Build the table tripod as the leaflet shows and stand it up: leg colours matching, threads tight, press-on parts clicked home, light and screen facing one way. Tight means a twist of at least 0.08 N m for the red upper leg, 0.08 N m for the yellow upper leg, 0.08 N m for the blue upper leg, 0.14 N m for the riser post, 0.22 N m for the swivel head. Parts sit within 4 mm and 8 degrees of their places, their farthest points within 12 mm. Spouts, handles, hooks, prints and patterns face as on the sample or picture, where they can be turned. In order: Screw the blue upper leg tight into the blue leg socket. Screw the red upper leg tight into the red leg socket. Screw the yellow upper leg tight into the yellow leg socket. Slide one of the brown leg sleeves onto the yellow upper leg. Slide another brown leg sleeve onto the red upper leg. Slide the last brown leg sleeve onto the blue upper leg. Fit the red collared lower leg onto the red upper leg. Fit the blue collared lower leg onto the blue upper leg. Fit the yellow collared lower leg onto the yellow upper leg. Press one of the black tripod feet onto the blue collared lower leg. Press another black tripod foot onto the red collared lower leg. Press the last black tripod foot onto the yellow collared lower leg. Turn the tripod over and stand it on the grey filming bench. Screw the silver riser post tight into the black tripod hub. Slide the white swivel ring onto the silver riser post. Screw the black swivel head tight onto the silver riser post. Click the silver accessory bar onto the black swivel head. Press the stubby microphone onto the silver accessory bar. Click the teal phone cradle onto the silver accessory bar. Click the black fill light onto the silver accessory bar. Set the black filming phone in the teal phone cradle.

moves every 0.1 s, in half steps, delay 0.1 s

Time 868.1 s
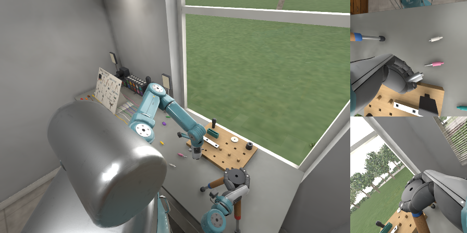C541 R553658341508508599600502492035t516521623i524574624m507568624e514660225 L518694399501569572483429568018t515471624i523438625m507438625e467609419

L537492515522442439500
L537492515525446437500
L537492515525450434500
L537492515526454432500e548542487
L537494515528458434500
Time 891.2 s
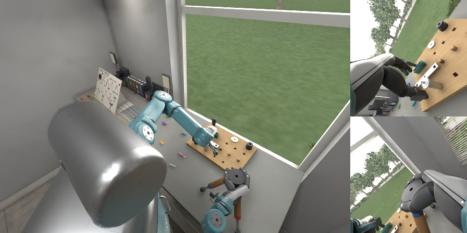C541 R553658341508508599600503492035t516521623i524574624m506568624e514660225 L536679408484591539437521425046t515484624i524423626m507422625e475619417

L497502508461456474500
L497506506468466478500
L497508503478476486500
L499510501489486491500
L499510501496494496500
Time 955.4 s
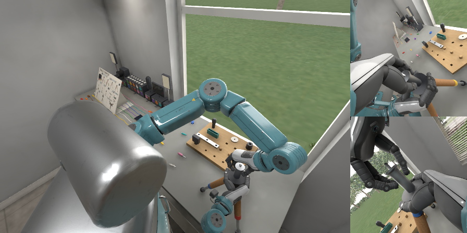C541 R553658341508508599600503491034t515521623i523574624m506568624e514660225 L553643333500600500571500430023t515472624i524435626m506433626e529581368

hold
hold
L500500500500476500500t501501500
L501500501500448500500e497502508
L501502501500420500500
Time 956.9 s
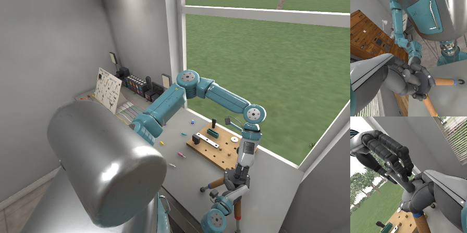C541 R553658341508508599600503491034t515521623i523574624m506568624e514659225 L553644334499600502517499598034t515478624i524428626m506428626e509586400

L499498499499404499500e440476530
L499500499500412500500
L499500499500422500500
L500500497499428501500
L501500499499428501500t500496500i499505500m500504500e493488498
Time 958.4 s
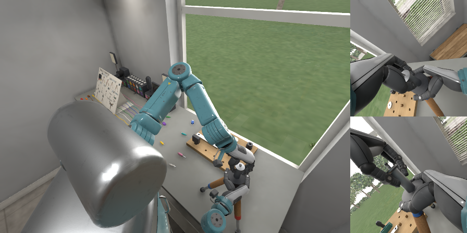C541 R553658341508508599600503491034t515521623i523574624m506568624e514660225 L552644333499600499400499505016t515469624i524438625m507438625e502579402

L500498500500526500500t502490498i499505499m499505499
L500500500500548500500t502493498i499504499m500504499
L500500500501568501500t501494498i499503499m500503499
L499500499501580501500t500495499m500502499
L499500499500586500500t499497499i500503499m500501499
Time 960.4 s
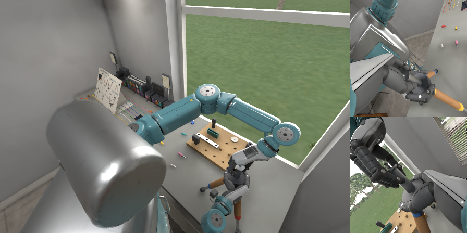C541 R553658341508508599600503491034t515521623i523574624m506568624e514659225 L553644334500600500600500509018t515471624i524437625m506437625e527593380

L501500501501510499500t500502500i500498500m500497500
Lt500503500i500498500m500497500
L501500501500500500500t500506500i500494500m500494500
Li500494500m500494500
Li500495500
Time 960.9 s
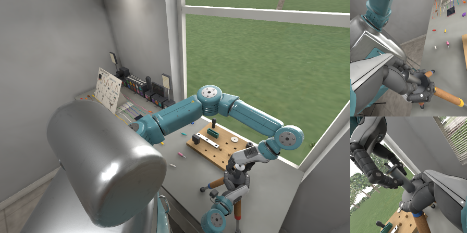C541 R553658341508508599600503491034t515521623i523574624m506568624e514659225 L553644334500600500600500500029t515475625i524432626m506432625e528593378

hold
Lt500493500i500506500m501505500
Lt500494500i500506500
Lt500494500i500506500m500505500
Lt500495500i500506500m500506500
Lt500496500i500506500m500505500
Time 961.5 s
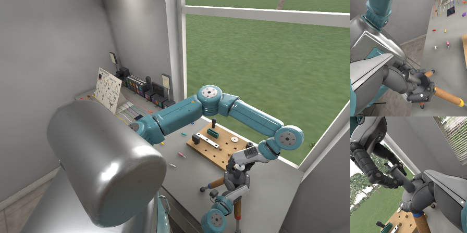C541 R553658341508508599600503491034t515521623i523574624m506568624e514659225 L553644334500600500600500500022t515472624i524435626m507434625e528593378

Lt500498500i500502500m500501500
L500502500t501490497i499505498m500505497
Lt502480493i498510496m499510495
Lt503472489i497514495m499514494
hold
Lt503473489i497514495
hold
L497500500500502500500e500488497
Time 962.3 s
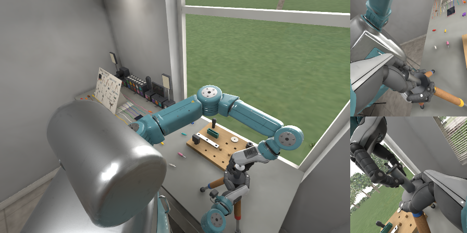C541 R553658341508508599600503491034t515521623i523574624m506568624e514659225 L553644334500600500600500500015t515468624i524438625m506437625e528593378

L497502500500508500500e500484494
L499504499500512500500e503492492
L500506500500514500500e503492492
L499508501500512500500
hold
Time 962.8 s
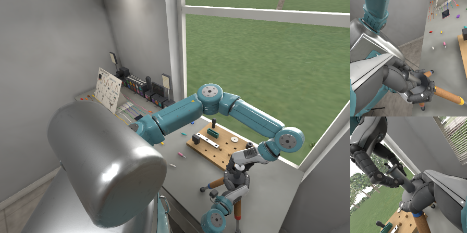C541 R553658341508508599600503491034t515521623i523574624m506568624e514660225 L553644334500600500600500492015t516468624i524438625m506437625e528590376

hold
L500508500500510500500
L500508500500522500500e503490486
L500508500501534501500e502480482
L500506500501542501500t499473489i498515495e505484479
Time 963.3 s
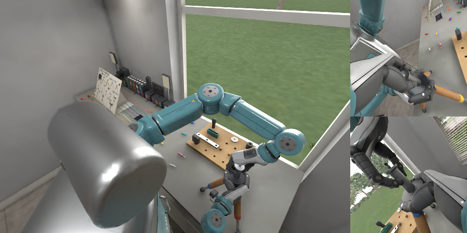C541 R552658341508508599600503491034t515521623i523574624m506568624e514660225 L553644334501600500599499485015t517468624i524438625m506438625e528589375

L501506501500544500500e504488482
L500506503500544500500e502480482
L500506503500538500500
L501506501500528500500t495474489
L501506501500516500500
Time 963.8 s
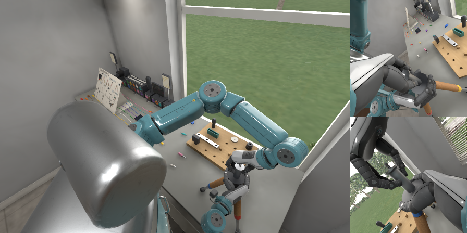C541 R552658341508508599600503491034t515521623i523574624m506568624e514660225 L552644333500600500586500448014t520468624i525438626m505439624e529584370

hold
Lt493474489m501510496
hold
Lt495480493i498511496m500508497
Lt498493498i499504499m500503499
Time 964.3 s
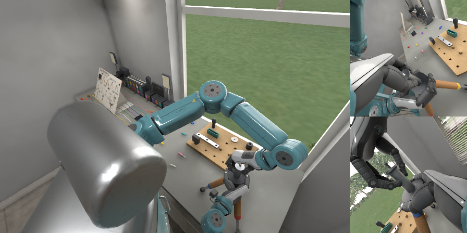C541 R553658341508508599600503491034t515521623i523574624m506568624e514660225 L552644333500600500582500443014t520467624i525438626m506439625e529584370

L501504504t500501500i500499500m499500500
L500500503500496500500t500501500i500499500m500499500
L500498503500486500500t500501500i500498500m500498500
L501498501500468500500t500501500i500497500m500497500e497498506
L501498501500452500500t499505500i500493500m500494500
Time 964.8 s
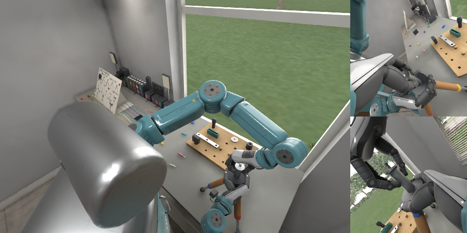C541 R553658341508508599600503491034t515521623i523574624m506568624e514660225 L552644334500600500585500447018t520470624i525437626m505437625e529584370

L500498500500444500500t497508500i499493500m501492500
L499500501500442500500t496506500m501495500e494504520
L500502500500452500500t496503500i499498500
L500500500500466500500
L500500500500482500500
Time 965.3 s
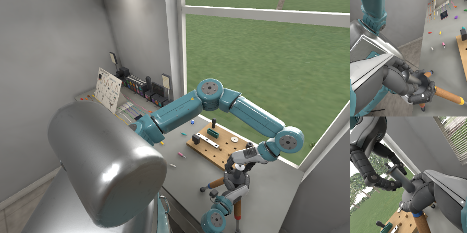C541 R553658341508508599600503491034t515521623i523574624m506568624e514660225 L552644334500600501600500495033t516477624i524429626m506430625e527584375

hold
Lm501499500
hold
Lt499497500i500504499m500502500
Lt499495500i500506499m500504500
Lt500495500i500505500m500504500
Lt500495500i500504500m500504500
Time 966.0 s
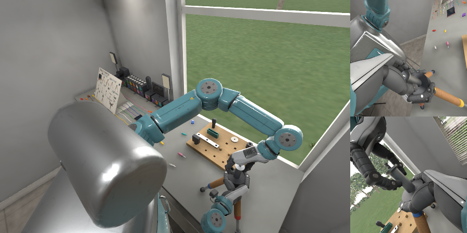C541 R553658341508508599600503491034t515521623i523574624m506568624e514660225 L552644334500600501600500500029t515475624i524432625m506431625e527585376

Lt500496500i500504500m500504500
Lt500496500i500505500m500504500
Lt500501500i500504500m500504500
Li500499500m500504500
Lt501489497i499504498m500504498
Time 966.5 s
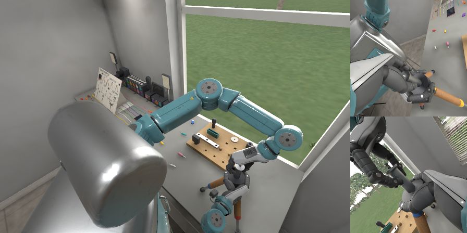C541 R553658341508508599600503491034t515521623i523574624m506568624e514660225 L552643334500600501600500499020t515472625i524438625m506437625e527585376

Lt502477493i498509497m499507496
Li499510497m499509496
Lt502481494
L500500500
Lt502480493
Lm500509496
Lt502479493i498509497
Lm500510496
L500502500500504500500t502478492
L500504500500510500500i498510497
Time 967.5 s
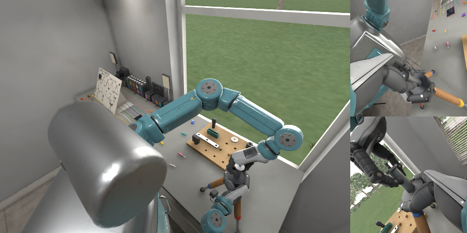C541 R553658341508508599600503491034t515521623i523574624m506568624e514660225 L552644334500600501600500499015t515469624i524440625m506438625e527585376

L500506500500514500500t502477491m499511495
L500508500500514500500t502475490i497512496m499512495
L500508500500510500500t502474489i497512495e503500494
L500508500t501474490m500512495e501498496
Le500496497
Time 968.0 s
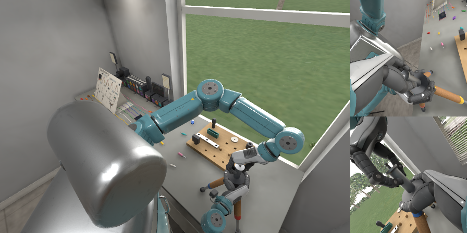C541 R553658341508508599600503491034t515521623i523574624m506568624e514660225 L553644334500600500599500489015t516468624i523439625m505438624e528585374

hold
hold
L500508500500510500500
L500508500500520500500
L500508500500532500500
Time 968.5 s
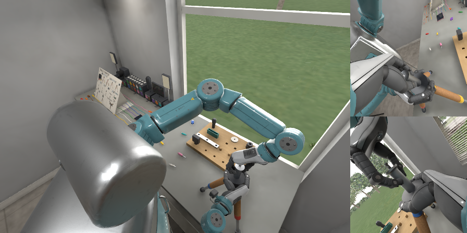C541 R552658341508508599600503491034t515521623i523574624m506568624e514660225 L553644334501600500599499485015t517468624i523439625m505438624e528584374

L500508500501540501500
L501508501501546501500t497474490i498513495
Rt498517497 L501508501500546500500e504494485
L501508501500538500500
L503508503500528500500t492475490i499515495m501509496
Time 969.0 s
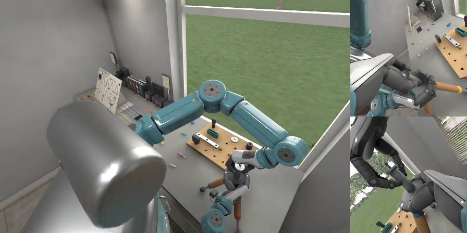C541 R552658341508508599600503491034t515521623i523574624m506568624e514660225 L552644333500600500587500451014t521468624i523438625m505440624e529583370

L503508503500516500500
hold
Lt490476490i497513496m500511496
hold
Lt492482494i498509497m500508497
Lt497494499i500503499m501503499
Lt501501500i501500500m501500500
Lt501501500i501499500m500499500
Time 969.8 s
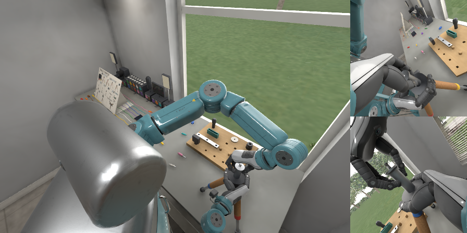C541 R553658341508508599600503491034t515521623i523574624m506568624e514660225 L553644334500600500582500443014t521468624i524439625m505439625e529583369

Lt500501500i500498500m500498500
Lt499502500i500497500m500498500
Lt498506500i500494500m500494500
L500500500t495513500i500489500m501487500
Lt495512500i500488500m501488500
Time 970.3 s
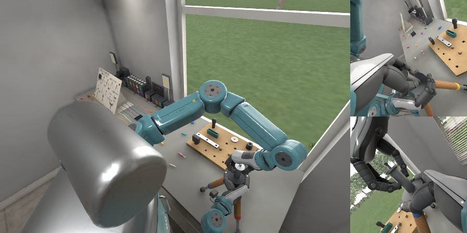C541 R553658341508508599600503491034t515521623i523574624m506568624e514660225 L553645334500600500582500443022t521472624i525435625m505435625e529583369

Li499491500
Lt498504500
hold
Lt499501500
Lt499500500
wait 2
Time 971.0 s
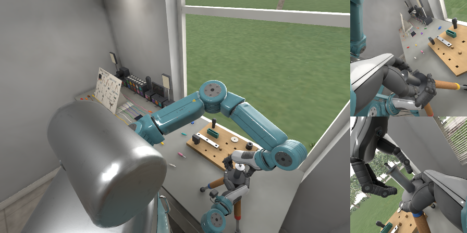C541 R553658341508508599600503491034t515521623i523574624m506568624e514660225 L553645334500600500582500443046t515484624i524423625m506423625e529583369

hold
L500494500
L500484500
L500468500
L500456500
L496446499497492500500e487468501
L490440498493482501500t500503500i500497500m500497500e480460508
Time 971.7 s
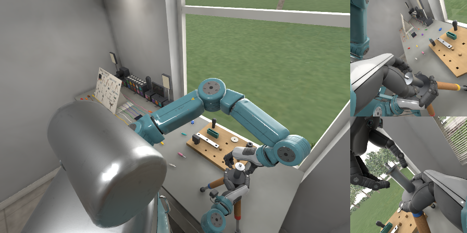C541 R553658341508508599600503491034t515521623i523574624m506568624e514660225 L553640334501600500582500443046t515484624i524423625m506423625e528581370

L482442496486468500500t500507500i500493500m500493500e474468525
L472450494477454500500e471482545
L463462494470438501500e459494570
L456472495465424504500e444502591
L455482497460414505500e428518607
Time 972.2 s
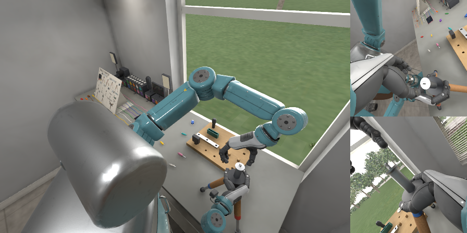C541 R553658341508508599600503491034t515521623i523574624m506568624e514660225 L547624332504599485597493475059t515490624i524416625m506416625e520574379

L456488501459410509500e412534613
L460494511459408515500e401552610
L466498519459408521500e390568602
L473504527457410525500e376580590
L478510535457412528500
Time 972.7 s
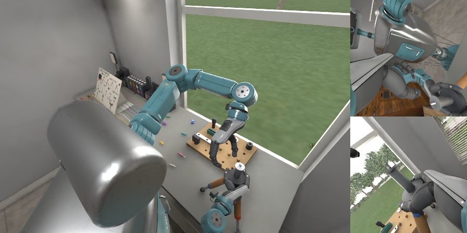C541 R553658341508508599600503491034t515521623i523574624m506568624e514660225 L536621332519589459582508556059t515490624i524416625m506416625e496584408

L487514544459414532500
L492520552460416536500
L502524562461416540500
L508530571463418545500
L516536579464420549500e394564483
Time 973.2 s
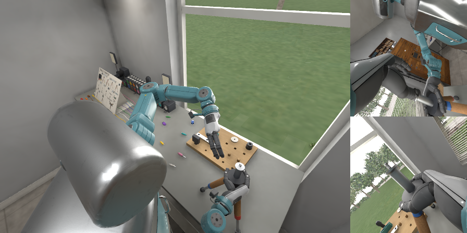C541 R553658341508508599600503491034t515521623i523574624m506568624e514660225 L533624342531580448519548586059t515490624i524416625m506416625e461610420

L524542588465422550500
L533546594471426551500
L538550597474430551500
L543554598478432552500
L547558600482436551500
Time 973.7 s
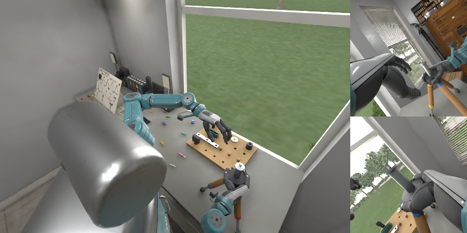C541 R553658341508508599600503491034t515521623i523574624m506568624e514660225 L541636368533579448432558545059t515490624i524416625m506416625e440617416

L551560598487442549500
L554560595492446547500
L558562591497448545500
L560566587501450544500
L561570583507452541500
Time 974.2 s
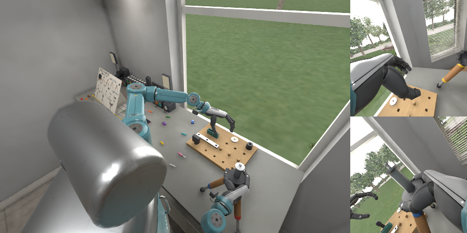C541 R553658341508508599600503491034t515521623i523574624m506568624e514660225 L553652394522586454403522493059t515490624i524416625m506416625e448606419

L563572581511454540500
L564576577515458536500
L566580570521460533500
L566586559527462527500e609524480
L564590549531464520500e611524470
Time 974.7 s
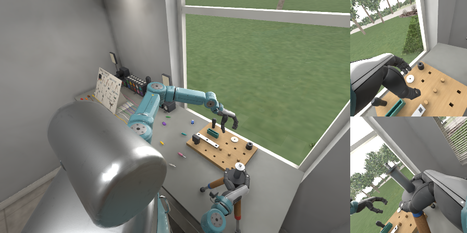C541 R553658341508508599600503491034t515521623i523574624m506568624e514660225 L569672417507595469412491454059t515490624i524416625m506416625e473609419

L559586538532470513500
L549584525531476509500
L538572513525484506500
L528558506520490503500
L517540500513494502500
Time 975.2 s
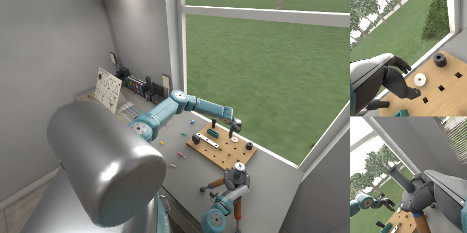C541 R553658341508508599600503491034t515521623i523574624m506568624e514659225 L582695427500600494427496431059t515490624i524416625m506416625e497617410

L507522499507496499500
L503510500
hold
hold
hold
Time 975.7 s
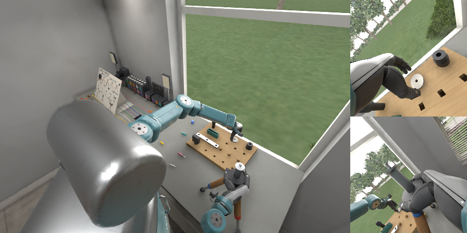C541 R553658341508508599600503491034t515521623i523574624m506568624e514659225 L584700428500600500430500429059t515490624i524416625m506416625e501620406

L501504499
L503512497
L503518497
L501522496500500503500t500496500i500503500m500503500
L500522497t500493500i500505500m500505500
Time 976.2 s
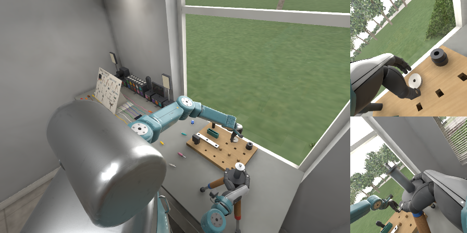C541 R553658341508508599600503491034t515521623i523574624m506568624e514659225 L585703427500600500430500429059t515490624i524416625m506416625e502621406

L501518499500502500500i500505500
L500512500t500495500i500505500m500505500
Lt500496500i500505500m500505500
L500502500i500505500
Lt500496500i500505500m500504500
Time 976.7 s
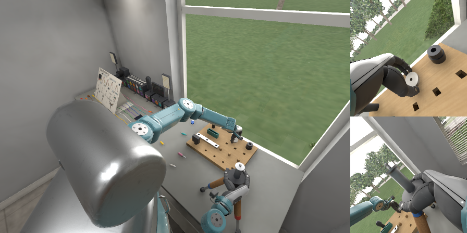C541 R553658341508508599600503491034t515521623i523574624m506568624e514659225 L585706427500600500429500430045t515483624i524423625m506424625e503623404

Lt500496500i500505500m500504500
Lt500496500i500505500m500504500
Lt500501500i500505500m500499500
Lt500497500i500501500m500501500
L500500500t500492499i500502499m500503499
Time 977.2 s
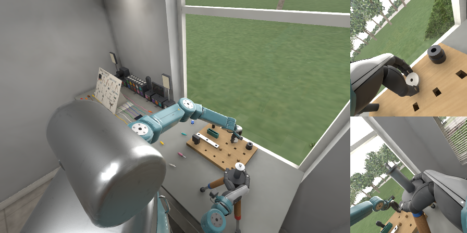C541 R553658341508508599600503491034t515521623i523574624m506568624e514659225 L585706427500600500429500429041t515483625i524428626m506426625e503623404

L500496500t501486498i499504499m500506499
L500484500i499505499
L500472500t501487498i499507499m500507499
L500466500m500507498
L503464500
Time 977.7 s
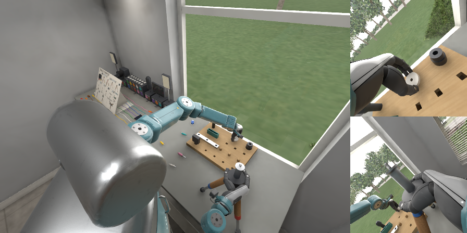C541 R553658341508508599600503491034t515521623i523574624m506568624e514659225 L585702427500600500429500430038t515480625i524428625m506427626e502622405

L501470501
L500480500
Le500488503
L500498500
hold
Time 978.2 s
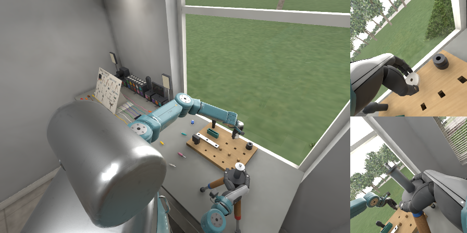C541 R553658341508508599600503491034t515521623i523574624m506568624e514660225 L585696427500600500429500430038t515481625i524428625m506427625e501618407

hold
L497492494
L495482486
L492470477497502500500
L488458467
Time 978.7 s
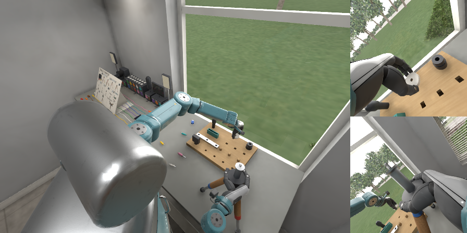C541 R553658341508508599600503491034t515521623i523574624m506568624e514660225 L584694425500600500429500430038t515481625i524428625m506427625e500617408

L481444454497504503500
L478434443496506501500
L477428439496508501500
L477426436496510501500
Rt499517497i500490499 L477426433493512501500
